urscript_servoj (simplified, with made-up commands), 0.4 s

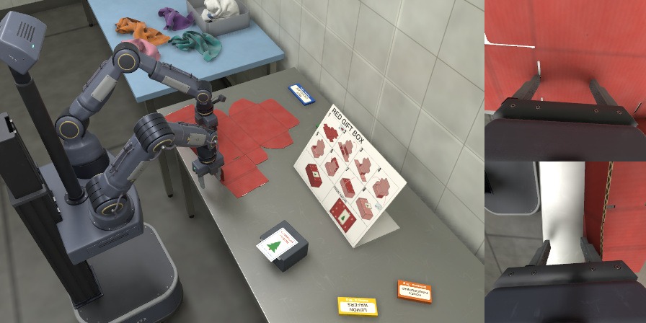R joints 3 31 9 109 -35 48 -65, 431 -195 807, 0 -1 -100, 100 9 -1, 60. L joints -21 55 -7 76 -16 56 30, 549 57 795, 0 0 -100, 6 -100 0, 100. Torso joints 423. Base. Camera -4 -1283 2127, 32 61 -72, 87 -50 -3
right: servoj([0.0488, 0.5432, 0.1543, 1.9098, -0.6070, 0.8295, -1.1284])
right: rq_move(116)
left: servoj([-0.3722, 0.9552, -0.1255, 1.3324, -0.2815, 0.9786, 0.5287])
left: rq_move(23)
set_torso([0.423])
set_base([0.000, 0.000, 0.0000])

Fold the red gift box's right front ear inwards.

right: servoj([-0.0483, 0.6548, 0.1864, 1.6733, -0.5682, 0.9826, -1.0999])
left: servoj([-0.3677, 0.9712, -0.1286, 1.3359, -0.2803, 0.9562, 0.5377])
left: rq_move(22)
set_torso([0.422])
set_base([0.000, 0.000, -0.0001])
